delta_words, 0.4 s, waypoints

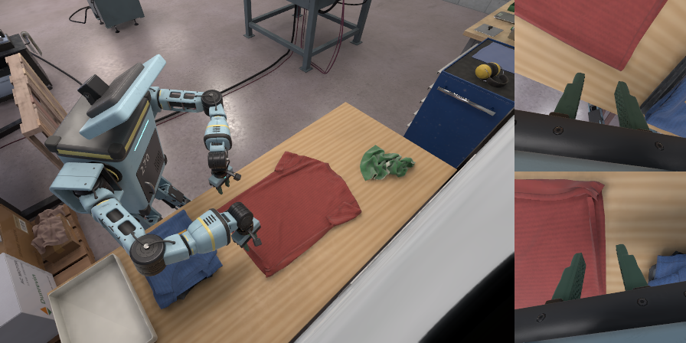R -57 1023 406, 13 99 -11, -66 0 -75, 40. L -188 1026 680, -1 100 0, -59 0 -81, 40. Base. Camera 1207, -2 80 60, 100 3 0

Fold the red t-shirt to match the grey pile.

R right 0 L right 0 B504515485
